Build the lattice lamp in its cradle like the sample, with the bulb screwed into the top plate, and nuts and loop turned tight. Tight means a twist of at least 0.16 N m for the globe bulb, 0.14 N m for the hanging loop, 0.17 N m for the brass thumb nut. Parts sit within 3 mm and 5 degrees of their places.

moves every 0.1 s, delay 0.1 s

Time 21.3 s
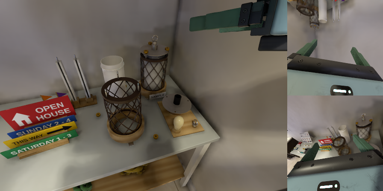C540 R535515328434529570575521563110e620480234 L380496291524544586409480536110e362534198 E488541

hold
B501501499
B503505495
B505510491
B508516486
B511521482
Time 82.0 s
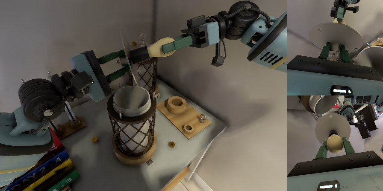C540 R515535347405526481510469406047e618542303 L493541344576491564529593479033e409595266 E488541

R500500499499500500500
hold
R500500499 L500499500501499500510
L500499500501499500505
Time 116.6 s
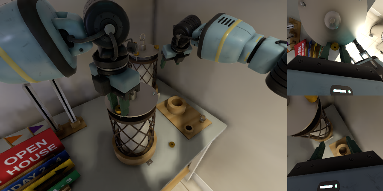C540 R536579405491587549595493529068e587536317 L487566320500600501589501454034e419527288 E488541

L499500501500445499500
L499500501500445500500
L500500500500445500500e501490498
L501500500500445500500
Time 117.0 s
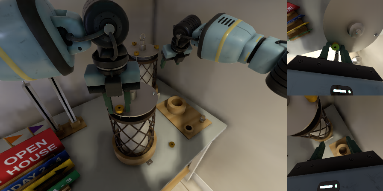C540 R536579405491587549595493529068e587536317 L487566320500600501597500525034e419525288 E488541

L500500500500446500500
L500500500500445500500
L500500500500445500500e499491497
L500500500500446500500
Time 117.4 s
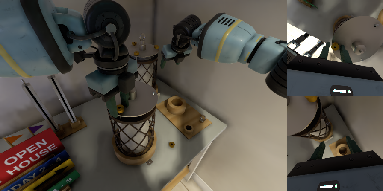C540 R536579405491587549595493529068e587536317 L487566320499600500546500589034e419521287 E488541

L500500500501445500500
L500500500501445500500e500489496
L499500500500445500500
L499500500500445499500
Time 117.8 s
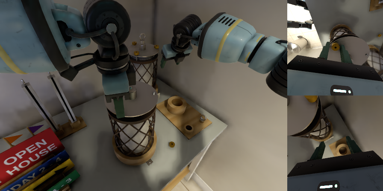C540 R536579405491587549595493529068e587536317 L487566320500600501456499590034e419515285 E488541

L500500500500445500500
L500500499500446500500e502486495
L501499500500446500500
L500500500500445500500
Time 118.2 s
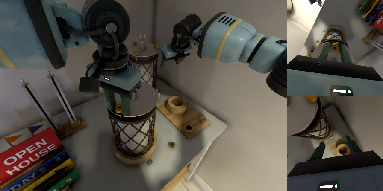C540 R536579405491587549595493529068e587536317 L487566320500600501408500538034e420512284 E488541

L500501500500445500500
L500500500500445500500
L500500500500445500500e504486494
L499500500500445500500
